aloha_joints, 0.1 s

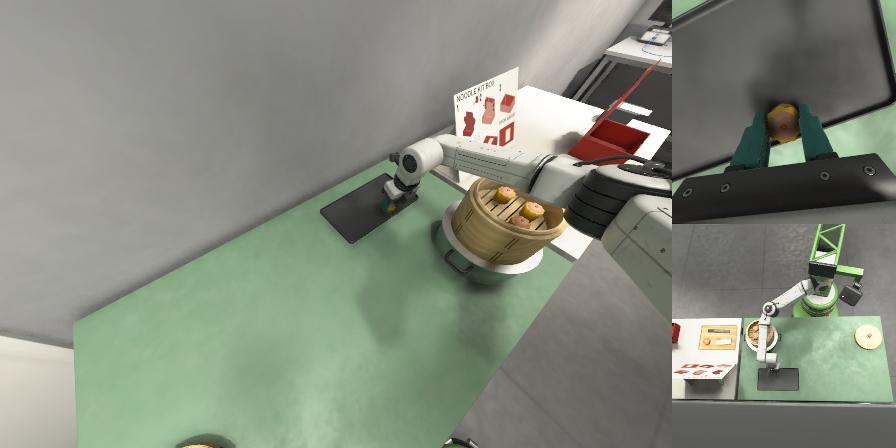R joints 59 73 -101 65 -103 60 8, 902 -205 30, 24 1 -97, 4 -100 0, 35. Torso joints 463. Base. Head -24 52. Camera 511 165 577, 56 -25 -79, -41 -91 0
[1.032, 1.279, -1.760, 1.135, -1.800, 1.039, 0.133, 0.37, 0.463, 0.000, 0.000, 0.000, -0.417, 0.909]

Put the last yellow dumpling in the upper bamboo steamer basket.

[1.031, 1.280, -1.759, 1.135, -1.799, 1.040, 0.133, 0.34, 0.463, 0.000, 0.000, 0.000, -0.415, 0.910]
